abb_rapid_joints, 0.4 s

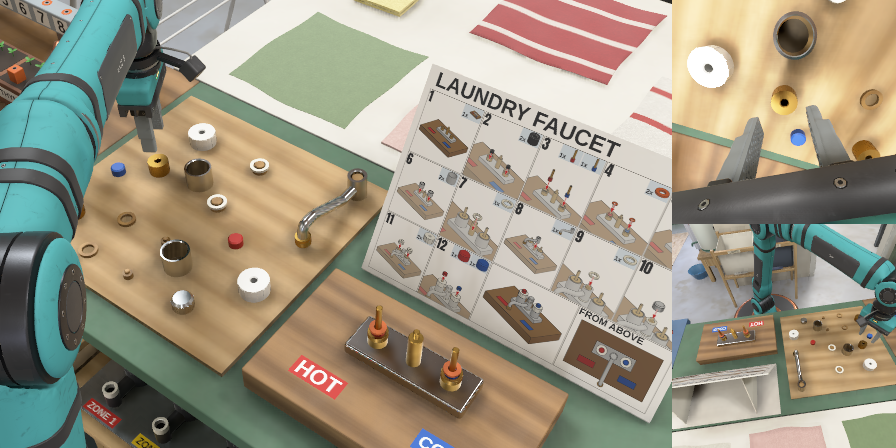R joints -29 14 86 0 80 -87, 707 356 86, 0 0 -100, -90 -44 0, 43. Camera 4 -327 873, 61 32 -72, 47 -88 0
MoveAbsJ [-28.9,13.9,86.3,-0.1,79.6,-87.2], vmax, fine, tool0;
g_MoveTo 43.0;

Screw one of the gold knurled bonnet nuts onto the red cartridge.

MoveAbsJ [-29.0,14.4,90.1,-0.1,75.3,-87.2], vmax, fine, tool0;
